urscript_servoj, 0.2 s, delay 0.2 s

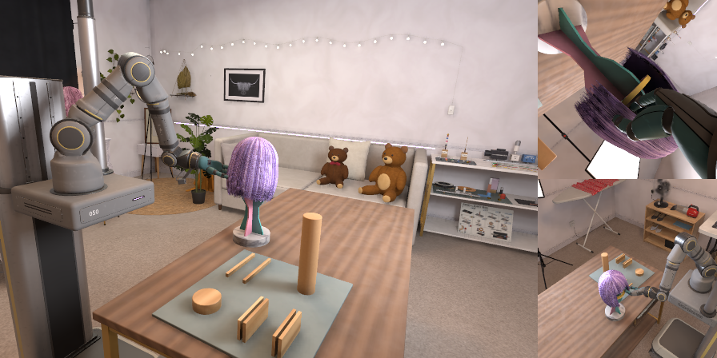R joints -47 35 20 129 48 -78 -112, 383 315 260, 94 -33 -10, 32 94 -11, 8, tips 27 44 100, 17 65 105, 3 65 106. Torso joints 585. Base. Camera 957 -585 522, -41 88 -25, 90 43 5
servoj([-0.8245, 0.6074, 0.3549, 2.2543, 0.8390, -1.3637, -1.9621])
rq_move(229)
set_thumb([0.027, 0.044, 0.100])
set_index([0.017, 0.065, 0.105])
set_middle([0.003, 0.065, 0.106])
set_torso([0.585])
set_base([0.000, 0.000, 0.0000])

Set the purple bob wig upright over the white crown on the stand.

servoj([-0.8016, 0.5309, 0.3777, 2.2507, 0.9293, -1.2039, -2.1174])
rq_move(255)
set_thumb([0.028, 0.049, 0.097])
set_index([0.017, 0.059, 0.105])
set_middle([0.003, 0.062, 0.105])
set_base([0.000, 0.000, -0.0001])
